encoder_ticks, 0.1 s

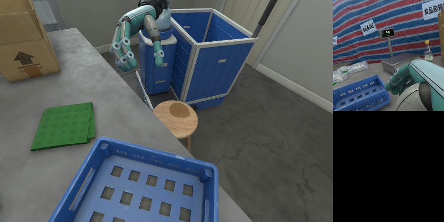R joints -69 -11 47 104 26 -33 36, 506 633 849, -3 79 -61, 94 24 25, 61, tips 18 18 148, 25 97 149, 5 98 149, -15 100 145, -33 102 130. Camera 603 967 1068, -30 -57 -76, -93 36 10
1258,1924,2585,3231,2340,1678,2453,61,18,18,148,25,97,149,5,98,149,-15,100,145,-33,102,130

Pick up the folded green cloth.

1277,2021,2502,3202,2551,1706,2252,68,18,13,148,25,99,149,5,99,149,-15,100,145,-33,101,130
